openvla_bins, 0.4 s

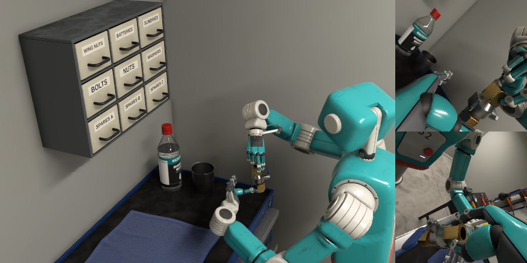R 175 104 1363, 1 93 36, -6 36 -93, 16, tips 5 17 81, 17 39 82, 7 47 84, -7 28 37, -15 28 33. L 144 147 1372, 84 -44 33, 47 26 -84, 63, tips 10 25 70, 14 -89 70, 3 -88 71, -8 -88 68, -20 -83 55. Camera 945, -4 -89 -46

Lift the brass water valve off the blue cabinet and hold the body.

128 128 128 128 128 128 5 130 128 127 129 129 128 129 129 128 128 128 128 128 128 128 129 128 128 128 128 128 255 128 126 130 127 134 132 128 132 131 128 132 131 129 131 132
